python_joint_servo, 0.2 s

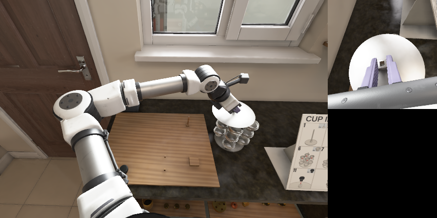R joints -24 96 84 115 86 48 -4, 612 -406 229, 2 -71 -71, -100 -3 -1, 18. Torso joints 643. Base. Head -15 43. Camera 250 -22 640, 71 -19 -68, -26 -97 0
arm.servo_j([-0.414, 1.670, 1.464, 2.004, 1.493, 0.843, -0.071])
arm.gripper.move(0.018)
torso.move(0.643)
base.move(0.000, 0.000, 0.000)
head.move(-0.263, 0.749)

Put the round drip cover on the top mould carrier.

arm.servo_j([-0.333, 1.679, 1.479, 1.945, 1.517, 0.832, -0.101])
arm.gripper.move(0.000)
